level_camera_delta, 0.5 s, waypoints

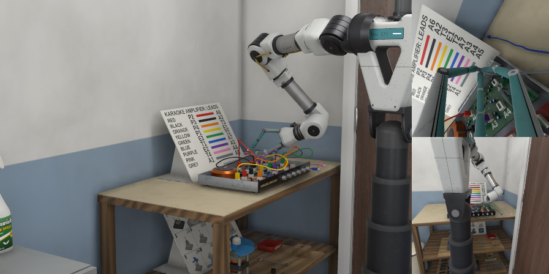R 201 421 2474, -77 40 50, 33 92 -22, 7, tips 0 -13 198, 7 6 198, -6 4 197. Base. Camera 1345, 0 15 99, 100 0 0

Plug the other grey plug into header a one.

R500496500500500500493t500504499i495495498m503498499 B500500500
